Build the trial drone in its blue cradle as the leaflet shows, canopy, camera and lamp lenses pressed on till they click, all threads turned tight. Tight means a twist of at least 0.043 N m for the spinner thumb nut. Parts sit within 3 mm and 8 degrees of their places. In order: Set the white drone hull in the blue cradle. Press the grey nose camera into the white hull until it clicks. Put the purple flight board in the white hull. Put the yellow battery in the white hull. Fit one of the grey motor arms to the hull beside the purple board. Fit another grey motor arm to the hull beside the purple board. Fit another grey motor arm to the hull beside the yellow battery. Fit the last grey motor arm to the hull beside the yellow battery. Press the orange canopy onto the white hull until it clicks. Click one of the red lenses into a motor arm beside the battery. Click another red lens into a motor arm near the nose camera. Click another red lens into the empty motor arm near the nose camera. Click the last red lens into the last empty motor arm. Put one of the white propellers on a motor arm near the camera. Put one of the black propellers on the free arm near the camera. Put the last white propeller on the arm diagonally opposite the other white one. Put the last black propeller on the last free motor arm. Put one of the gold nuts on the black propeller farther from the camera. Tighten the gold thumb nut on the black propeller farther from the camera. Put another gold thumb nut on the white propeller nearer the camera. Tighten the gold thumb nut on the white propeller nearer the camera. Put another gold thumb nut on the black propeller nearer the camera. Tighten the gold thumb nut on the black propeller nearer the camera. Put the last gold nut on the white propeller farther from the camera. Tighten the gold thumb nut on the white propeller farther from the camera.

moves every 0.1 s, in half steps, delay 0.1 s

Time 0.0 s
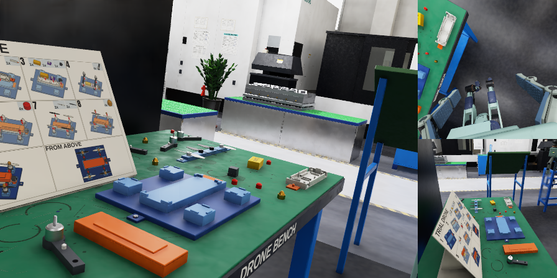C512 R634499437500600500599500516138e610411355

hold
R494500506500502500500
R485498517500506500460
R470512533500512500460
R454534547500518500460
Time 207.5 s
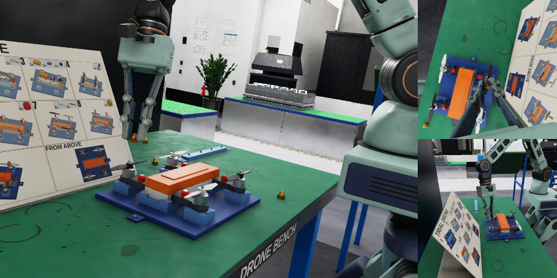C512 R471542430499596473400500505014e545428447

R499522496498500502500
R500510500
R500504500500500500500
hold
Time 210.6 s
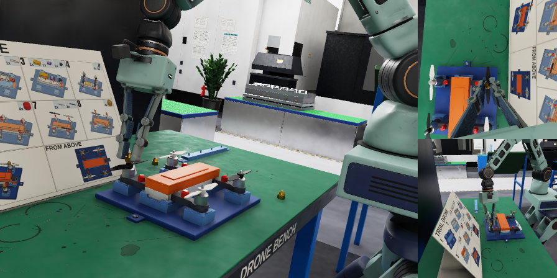C512 R471549429491596475406500534014e547427445

R500502500500524500510
R500500500500514500508
R500500500
hold
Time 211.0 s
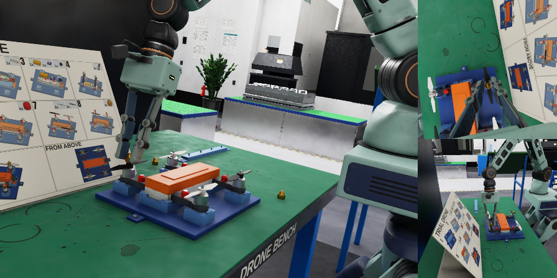C512 R471549429487596477412499548023e548426444

R500500500502498500500
R500500500504486499500
R500500500508474503500
R500502500515458504500
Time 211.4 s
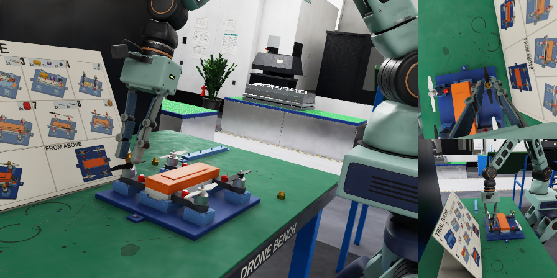C512 R471549429488597478409498541023e547426443

R500500498519446503500
R498502500520440501500
R500502500518436501500
R500502500518436499500
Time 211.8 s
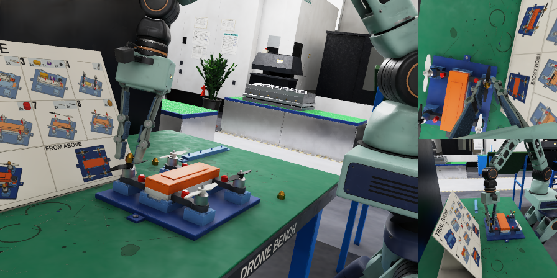C512 R471549429494599488400494499023e545428442

R500500500516440498500e490508483
R500500500514448498500
R500500500510460497500
R500502500508472497500
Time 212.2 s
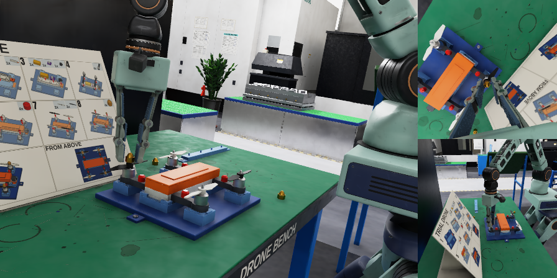C512 R471549429498600497410497457023e543429439

R500502500504484499488
R500500500502492500500
hold
hold
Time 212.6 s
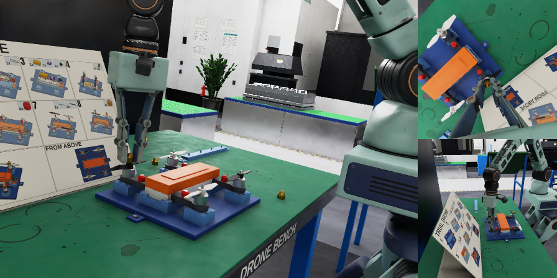C512 R471549429500600500415500447015e542430439

hold
hold
R500500500500542500500
R500500500500582500500
R500500498500600500500
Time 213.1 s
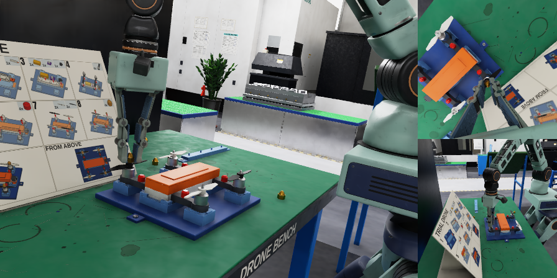C512 R471549429500600500406500466014e543430437

R500500498500608500500
R500500500502610498500
R500500500502612498500
R500500500500610500500e503504463
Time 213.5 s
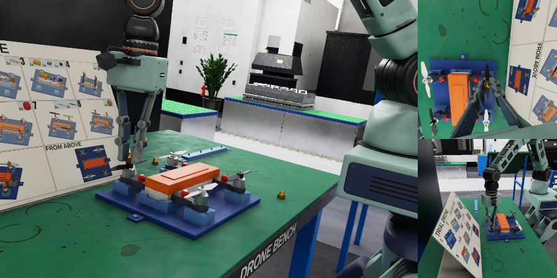C512 R471549429500600500411500546014e543430430

R500502500500612500500
R500502500500612500500
R500502500502610500500
R500502500500610498500
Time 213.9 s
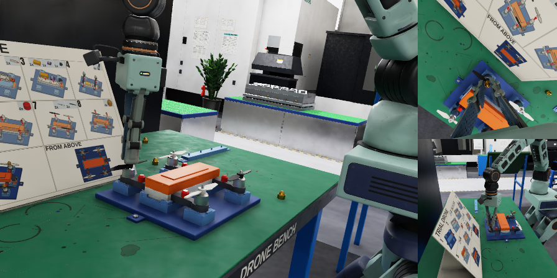C512 R471549429500600500477500597014e544431422

R500500500500610498500
R500500498500612500500e501510462
R500500498502610500500
R500502498502608500500
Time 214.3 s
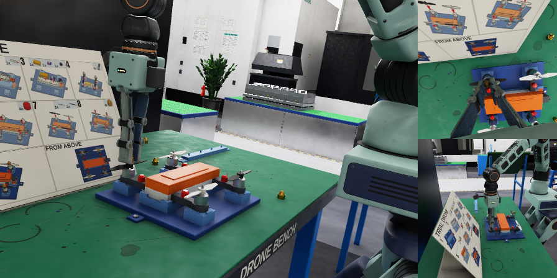C512 R471549429500600500558500581014e544433415

R500502500500612500500
R500502500500612500500
R500502500500612500500e501518462
R500502498500612500500
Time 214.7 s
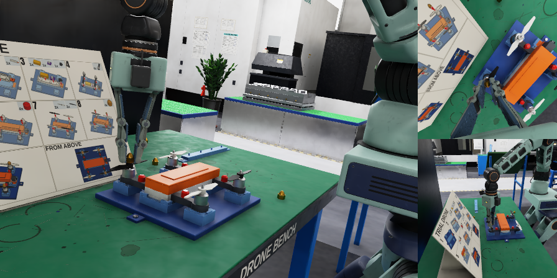C512 R471549429500600500600500509014e544436407

R500502500502610500500
R500502500502604500500
R500502500500592500510
R498500500500554500508
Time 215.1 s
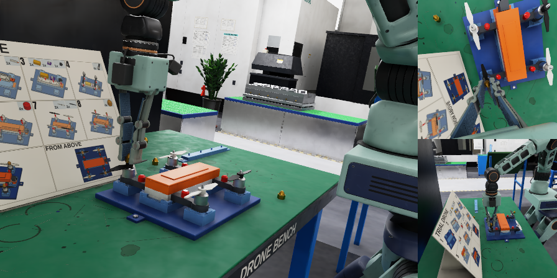C512 R471549429500600500575500434014e544440401

R498500500
R500500500
hold
hold
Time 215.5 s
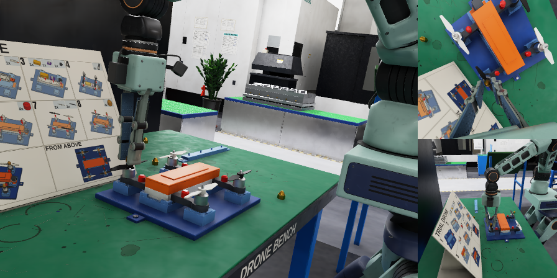C512 R471549429500600500564500423023e544441400

R500500500500458500500e499496508
R500500500500414500500
R500500500500394500500
R500500502498388500500
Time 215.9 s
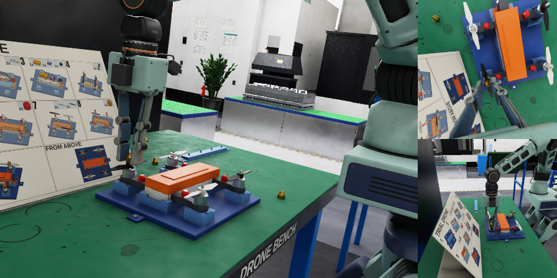C512 R471550429500600500594500466023e544438404

R500498500498382500500
R500498502500382500500e499484533
R500500500500386500500
R500500500500386500500
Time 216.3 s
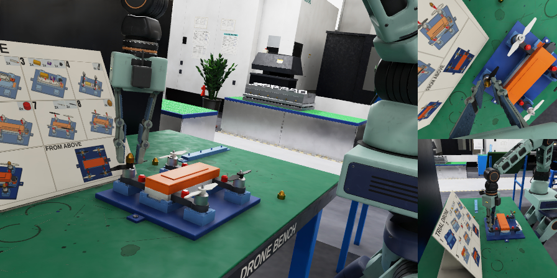C512 R471550429500600500585500552023e544434412

R500500500500384500500
R500500500498384500500
R500500500498384500500e499492533
R500500500500384500500
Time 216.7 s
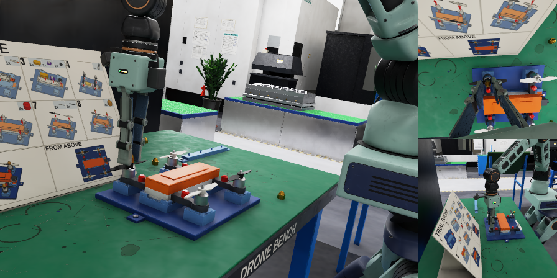C512 R471550429500600500513500599023e544432420

R500500498500384500500
R498498500498382500500
R500500502498382500500
R500500500500384500500
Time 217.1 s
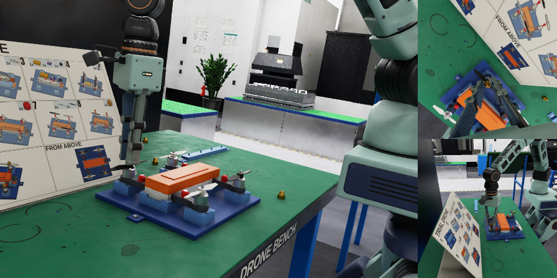C512 R471550429500600500430500571023e543430428

R502500500500384500500e500498526
R500500500500386500500
R500500500498384500500
R500500500498382500500
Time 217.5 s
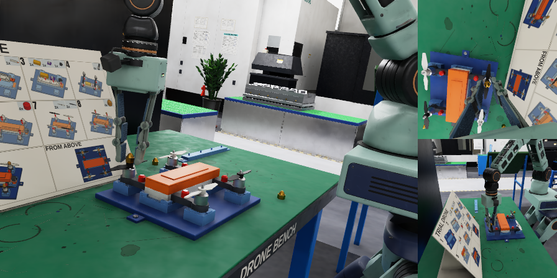C512 R471550429500600500400500491023e543430435

R500500500498382500500
R500500500500386502500
R500500500500392502500e499500524
R502500500500404500488
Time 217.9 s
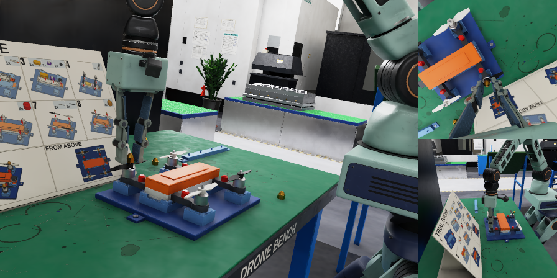C512 R471550429500600500443500417023e542430442

R500500500498444500500
R500500500498480500500
R500500500
hold
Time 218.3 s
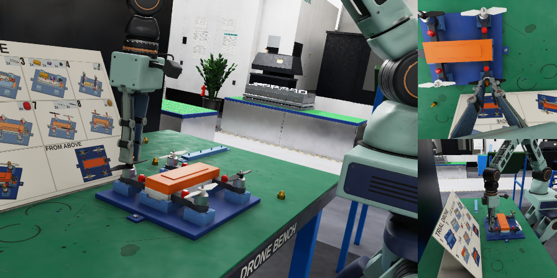C512 R471550429500600500466500406015e542431445

hold
R500500500500542500500
R500500500500586500500
R500502500502606498500
R500502500502614498500
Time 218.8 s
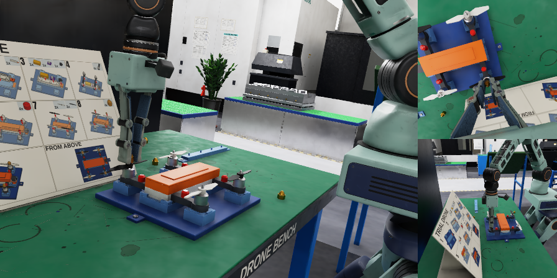C512 R471550429499600500430499428015e542430441

R500502500502616500500e502498459
R500502500500614500500
R500502500500616498500
R500502500502616498500
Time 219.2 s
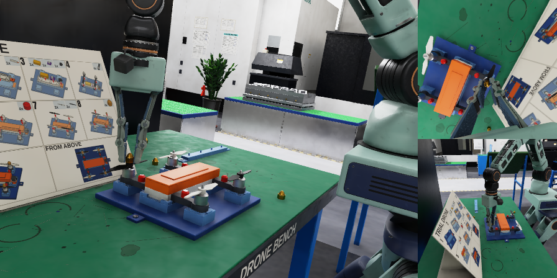C512 R471550429500600500400500509014e543430433

R500502498502616500500
R500502500502618500500e502504459
R500502500500616500500
R500502500500616500500
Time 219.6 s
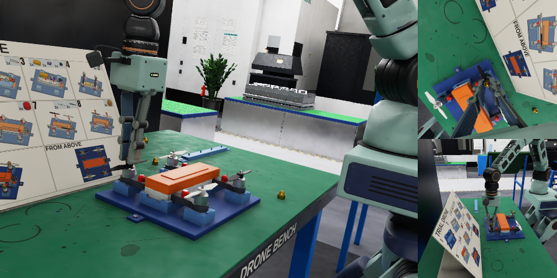C512 R471549429500600500445500584014e543430425

R500502500500616498500
R498502500500616498500
R498502498502616500500e500512460
R500502498502618500500
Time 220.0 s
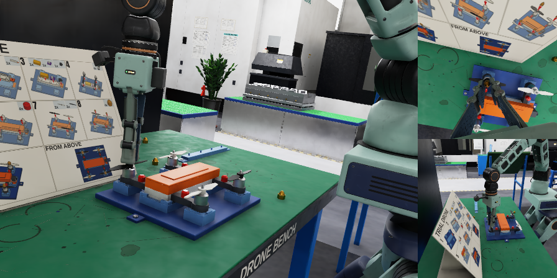C512 R471549429500600500530500595014e544432418

R500502500500618500500
R500502500500616500500
R500502500500616500500e500518460
R500502500502616500500
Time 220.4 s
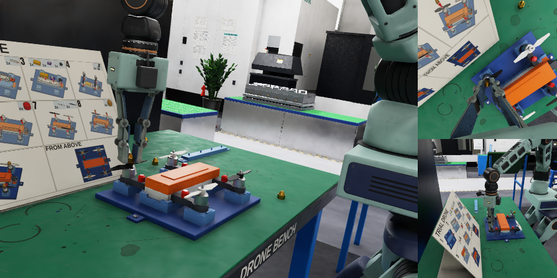C512 R471549429500600499594500535014e544435410

R500502500502614500500
R500502500500616500500
R500502500500610498500
R500502498502596498510e499524466
